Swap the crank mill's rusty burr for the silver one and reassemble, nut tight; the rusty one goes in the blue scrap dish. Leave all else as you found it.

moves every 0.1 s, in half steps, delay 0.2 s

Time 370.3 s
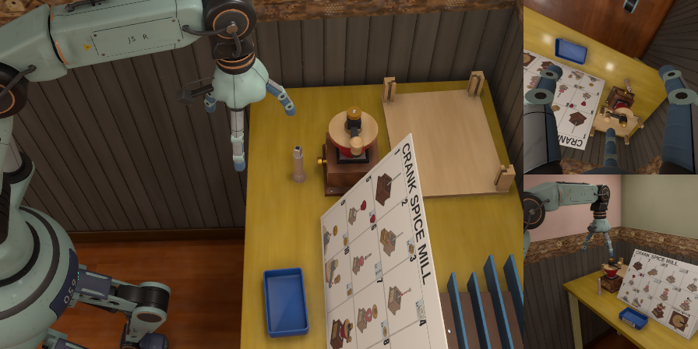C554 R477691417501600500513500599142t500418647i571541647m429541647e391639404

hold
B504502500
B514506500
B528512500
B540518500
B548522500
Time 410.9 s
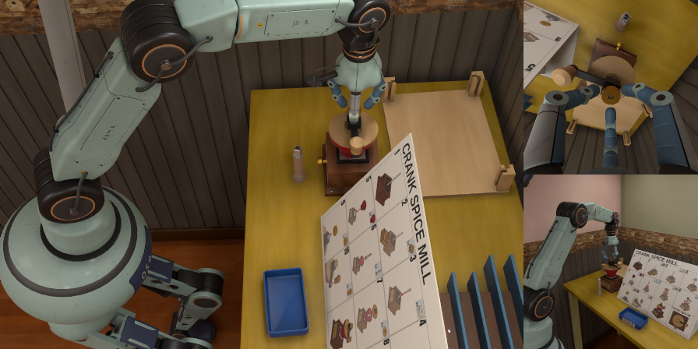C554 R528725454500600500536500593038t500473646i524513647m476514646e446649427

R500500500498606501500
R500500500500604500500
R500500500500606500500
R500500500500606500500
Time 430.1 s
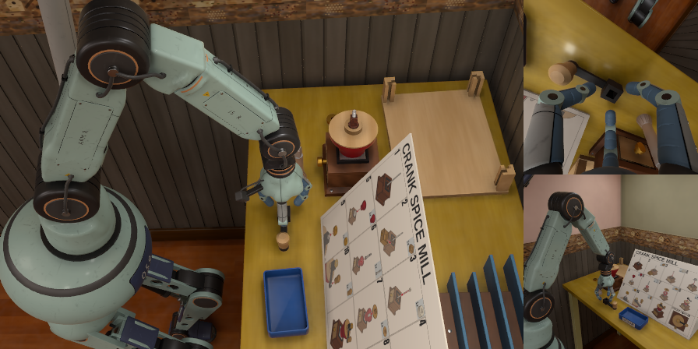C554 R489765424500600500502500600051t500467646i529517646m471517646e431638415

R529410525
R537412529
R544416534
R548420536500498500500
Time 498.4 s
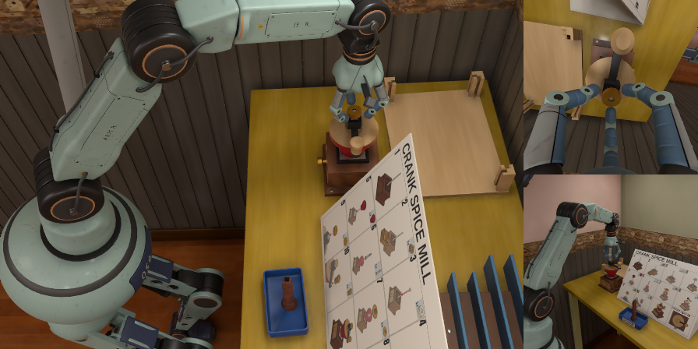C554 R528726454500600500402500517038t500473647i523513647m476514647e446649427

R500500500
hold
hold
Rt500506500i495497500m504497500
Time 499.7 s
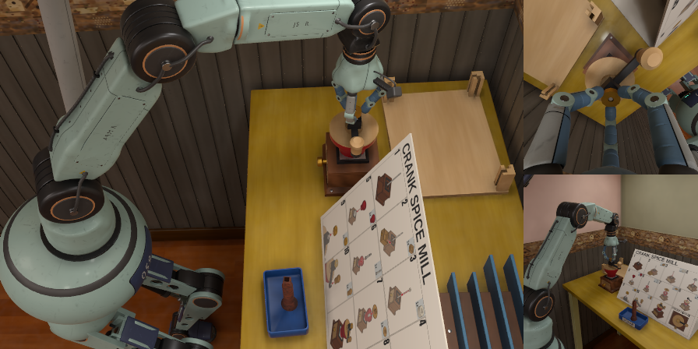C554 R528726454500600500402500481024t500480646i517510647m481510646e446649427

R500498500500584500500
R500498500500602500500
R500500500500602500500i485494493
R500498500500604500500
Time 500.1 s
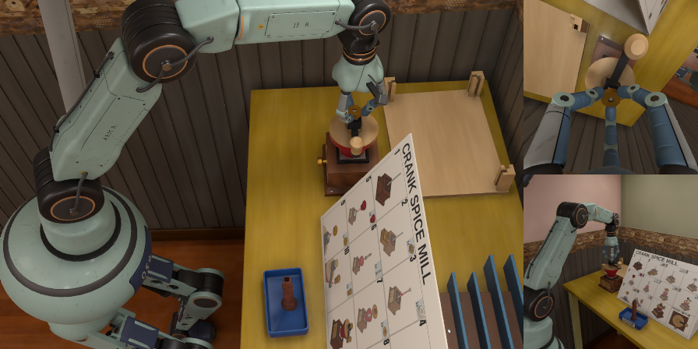C554 R528726454500600500403500524024t500481646i518509646m482511646e446649427

R500498500498606501500
R501500502498606501500
R501500502497604500500
R500498500499604498500
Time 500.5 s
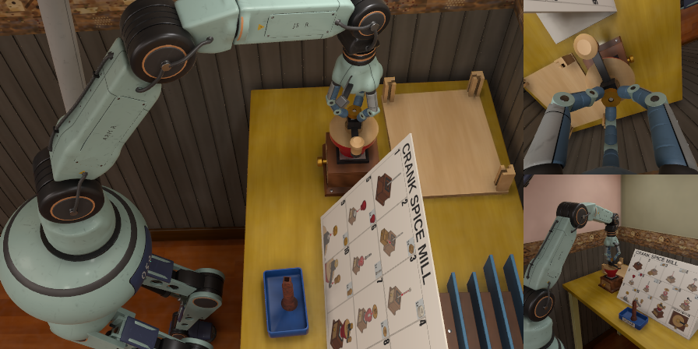C554 R528726454500600500458500591024t500481646i518509646m482511646e446649427

R501498502500604500500
R503500500500604500500
R503500500500604500500
R502498499500604500500m511491494
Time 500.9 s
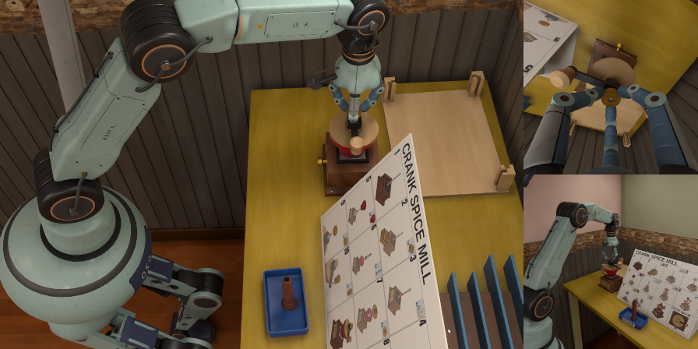C554 R528726454500600500535500594024t500480646i518509646m483511646e446649427

R502498499498604501500
R502500499498606501500
R502500499499606498500
R502498499499606498500
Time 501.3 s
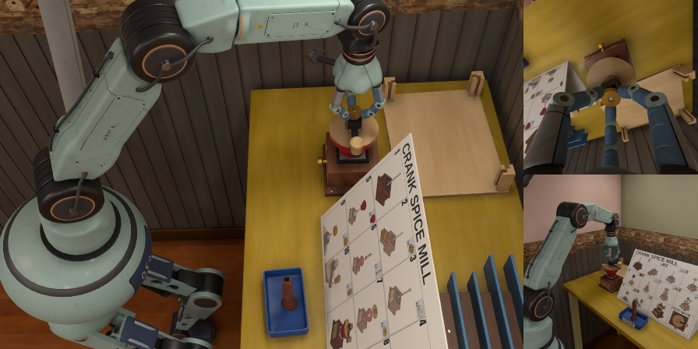C554 R527726454500600500592500540024t500480646i518509646m482510646e446649427

R502498499500606500500
R502500499500604500500
R502500499498604501500
R502498499498604501500
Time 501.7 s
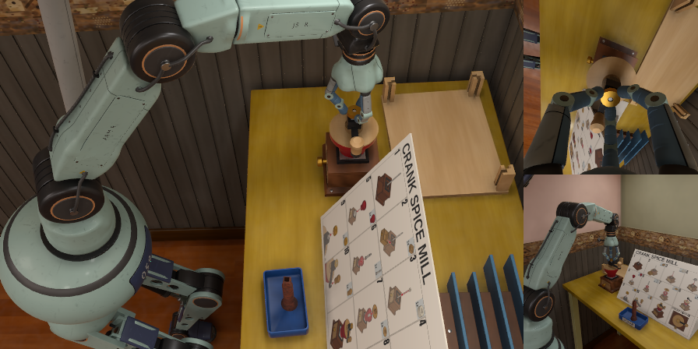C554 R528727454500600500593500462024t500480646i518509646m482510646e446649427

R502500499500604500500
R500500497499606498500
R499500498497604500500
R500500500498604501500
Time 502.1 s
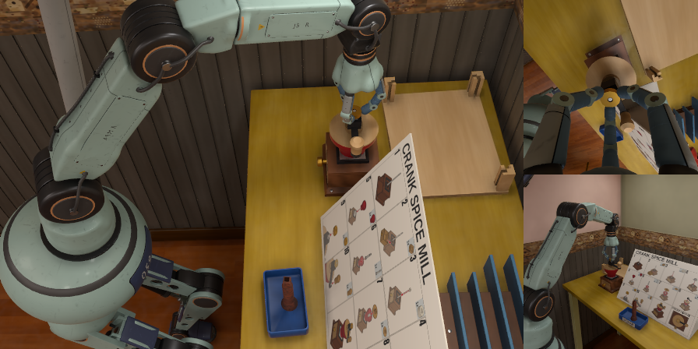C554 R528727454500600500537500407024t500480646i517509646m482509646e446649427

R500500500500606500500
R499500498500606500500
R500500500498604501500
R500500500498604501500
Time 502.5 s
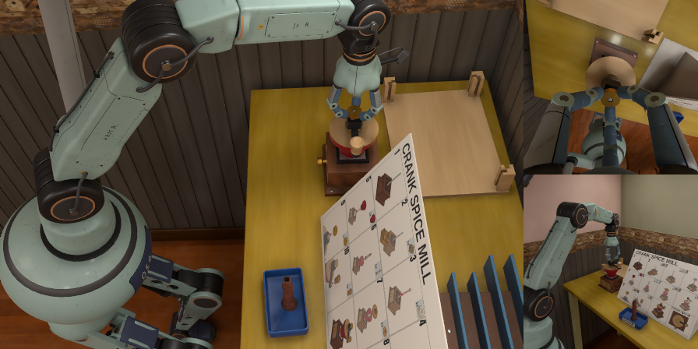C554 R528727454500600500469500405024t500480646i517509646m481509646e446649427

R500500500499598498500
R500498500499562498500
R500498500500522500500
hold
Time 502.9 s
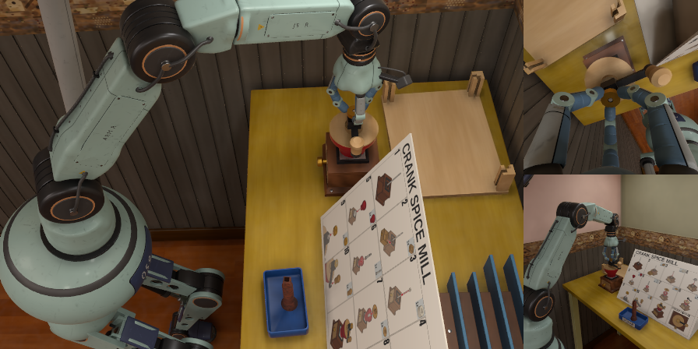C554 R528727454500600500412500452024t500480646i517510646m481510646e446649427

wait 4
Rm514493493
hold
hold
Rt500505498i493497497m507496497
Rt500499500i499500500m500499500
Rt500498500i502501500m498501500
Rt500496500i503502500m497502500
Rt500494500i506503500m495503500
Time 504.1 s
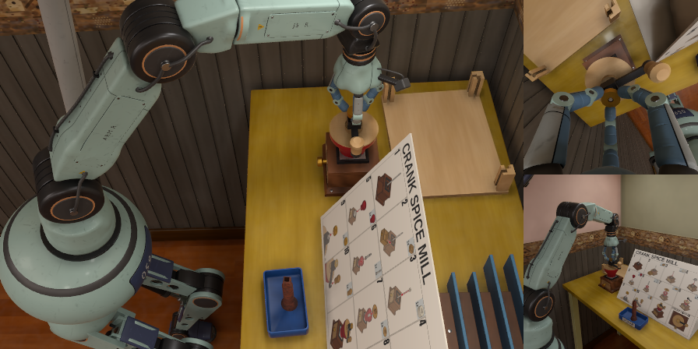C554 R528726454500600500412500453026t500479646i518510647m480510647e446649427

Ri505503500m496503500
Rm498502500
Ri501501500
R500500500500476500500
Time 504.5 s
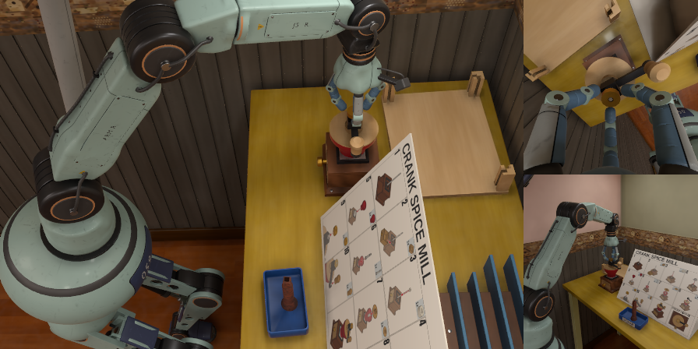C554 R528726454500600500412500453039t500473647i524513647m476514647e446649427

R500500500500434500500
R498500501500406500500
R498500501500396500500
R500500500500394500500
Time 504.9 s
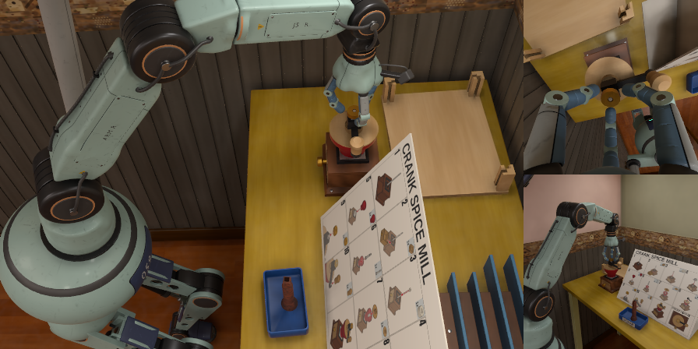C554 R528726454500600500439500421039t500473646i524514647m476514647e446649427

R502500499501396502500
R500500500503396500500
R500500500502396499500
R499500498500396500500
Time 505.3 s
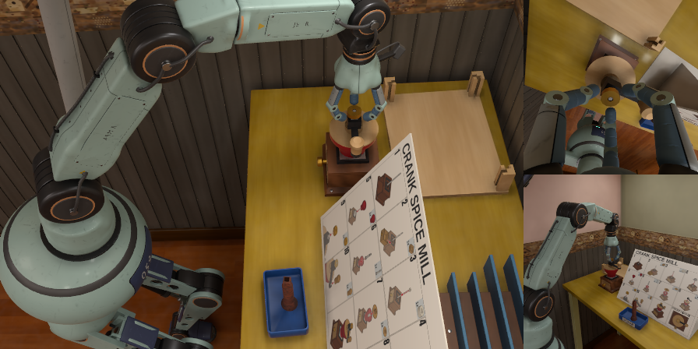C554 R528726454500600500504500400039t500473646i524514647m476514647e446649427

R500500500500394500500
R500500500500396500500
R500500500501396502500
R500500500501396502500
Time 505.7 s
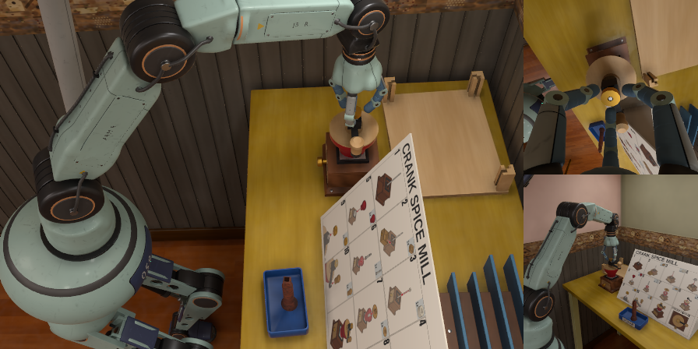C554 R528726454500600499581500441039t500473646i524514647m476514647e446649427

R500500500502396499500
R500500500502394499500
R500500500500396500500
R500500500500396500500
